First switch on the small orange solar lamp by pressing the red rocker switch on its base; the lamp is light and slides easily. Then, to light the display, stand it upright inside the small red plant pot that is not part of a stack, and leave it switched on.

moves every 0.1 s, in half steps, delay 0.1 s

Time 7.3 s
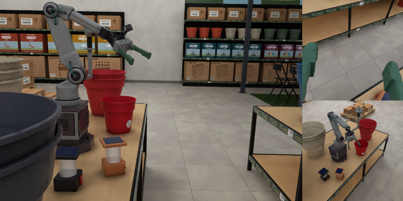C512 R489519536574547452439518423100

hold
R499510498501502502500
R498524494502504506500
R498550489503510515500
R496578483506516523500
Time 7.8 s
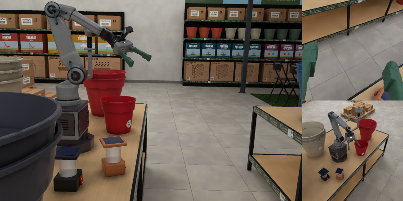C512 R489524535570551450435515425100

R495596482506520527500
R493602478506522530500
R490606478504522531500
R487606477501522531500
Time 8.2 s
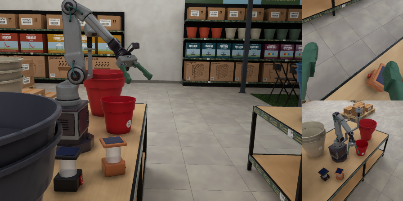C512 R488546530549566443422502437100

R482606476501522531500
R475604476500524529500
R468604478497524528500
R461602481494524528500
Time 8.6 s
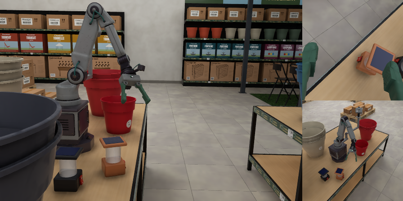C512 R483568525523573436414484451100

R455602482493526526500
R450600486494524523500
R451598484494524521500
R452596479493524519500
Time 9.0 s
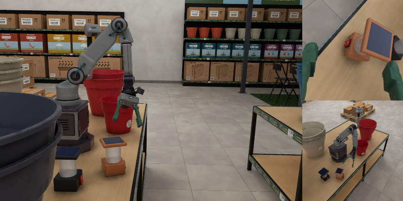C512 R472592521494571430411465471100

R456590467493522514500
R461584456492518510500
R471566459493514507500
R481544472496510505500
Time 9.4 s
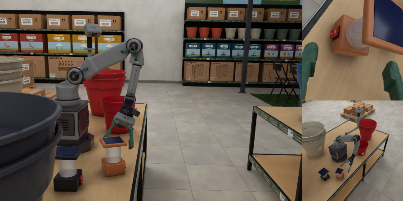C512 R465608513480566428411457485100

R492524484499506503500
hold
hold
hold
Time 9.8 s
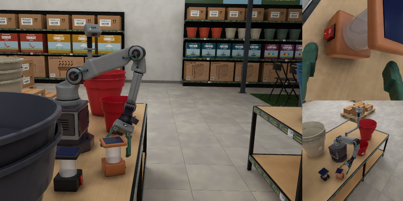C512 R464610511478566428411456487100

R500500500
R499502498
R499508491
R501514480
R501522468
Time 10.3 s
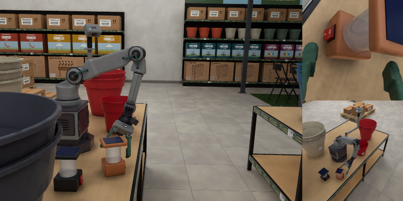C512 R464612509478566428411456487100

R500526464
R502522470499502498500
R503516479
R503510486500500500500
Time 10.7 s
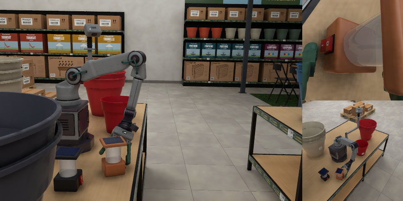C512 R464616503478566428411457488100

R502506492
R502502496
hold
R500500500500500500480
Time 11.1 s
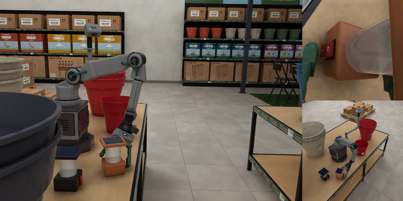C512 R465617502478566428411456488100

hold
hold
hold
hold
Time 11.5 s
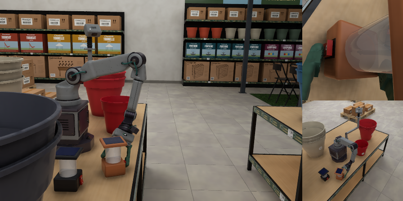C512 R465617502478566428411456488084

hold
R500500500500500500516
hold
hold
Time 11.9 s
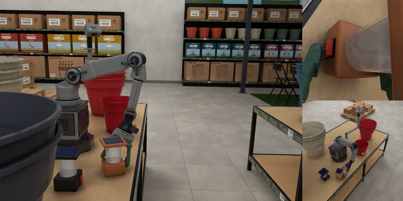C512 R465617502478566428411457487100

hold
hold
R499496506
R498490516
R496480527
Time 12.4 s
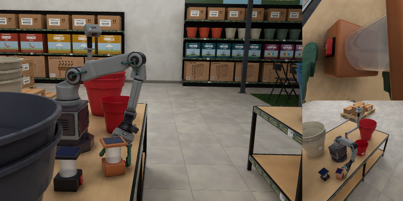C512 R464616503478566428411456488100

R494472535502500499500
R495464539507500496500
R497458538512500492500
R501452531517500489500
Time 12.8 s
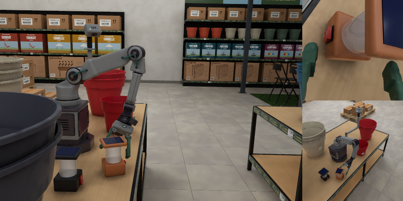C512 R463609511480570431410460485100

R502452521522502486500
R502454506525502483500
R501456494525500483500
R499458481525500483500
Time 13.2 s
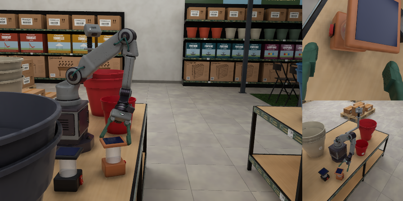C512 R464599513489582444406474480100

R499462469527500482500
R498466458527500482500
R498470453523500484500
R496474455520500487500
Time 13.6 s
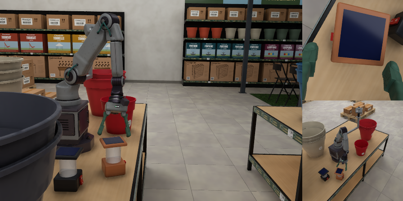C512 R463591505500592461403490476100

R498480461518500488500
R499486469513500491500
R501490480508500494500
R501494490
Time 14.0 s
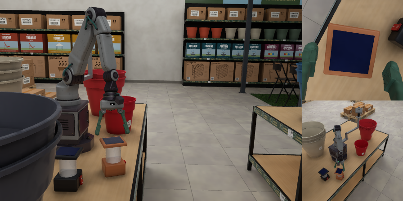C512 R463588499507596472403500476100

hold
hold
R500502500
R500510500
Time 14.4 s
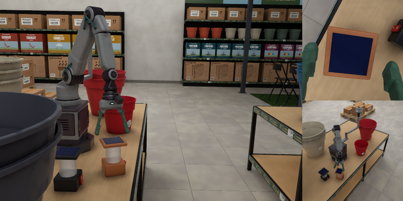C512 R463588498507596472403500476100

R500520500499500498500
R502528499
R502530499
R501528497
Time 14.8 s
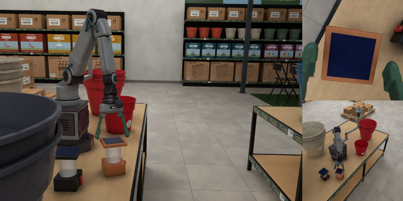C512 R463593498507596471403500476100

R501526497
R501520497
R501512497
hold
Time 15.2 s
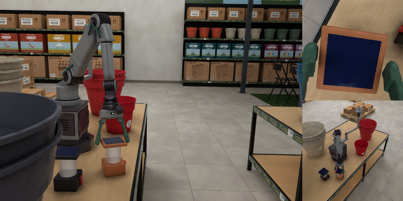C512 R463597498507595471403500476100

R500502500
hold
R500500500500500500476
hold
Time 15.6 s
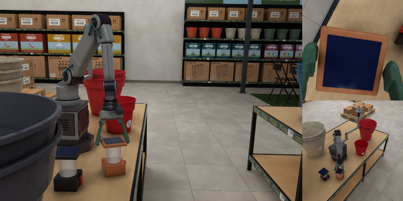C512 R463598498507595471403500476096

hold
hold
hold
hold
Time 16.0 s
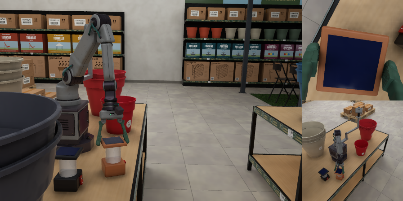C512 R463598498507595471403500476094

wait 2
R500492500
R500482500
R501470502
R499462503500498500500
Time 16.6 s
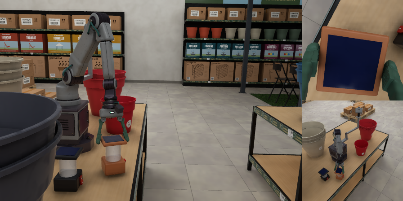C512 R463594498507595471403500476094

R501458504
R502460506500496500500
R503460512500494500500
R502460518500492500500
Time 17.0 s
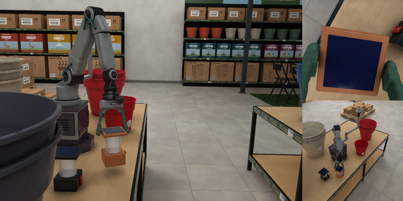C512 R463585500509595471404500473094

R503458522500488500500
R503456529500486500500
R504450538500482500500
R504442545500478500500
